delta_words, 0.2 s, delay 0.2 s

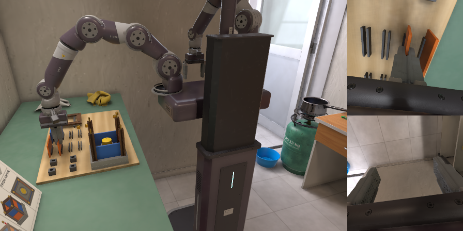R 115 349 1320, 0 100 0, -94 0 -34, 94. L -467 500 857, 0 100 0, -94 0 -34, 4. Base. Camera 563, 0 41 91, 100 -1 0

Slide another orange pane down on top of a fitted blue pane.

R right 0 L up 9 near 1 tipaway 0 close 4 B500500500
